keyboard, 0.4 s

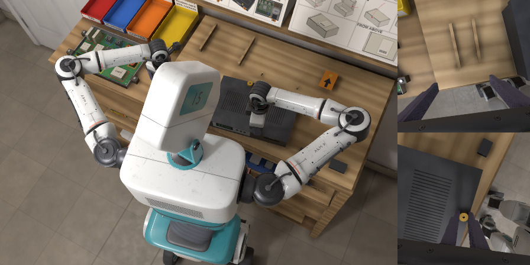R 89 1364 679, 0 100 0, -23 0 -97, 20. L -249 1342 860, 0 100 0, 85 0 -52, 128. Base. Camera 1448, -9 89 44, 100 10 0

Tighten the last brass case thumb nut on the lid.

R> q1 z15 L> x1
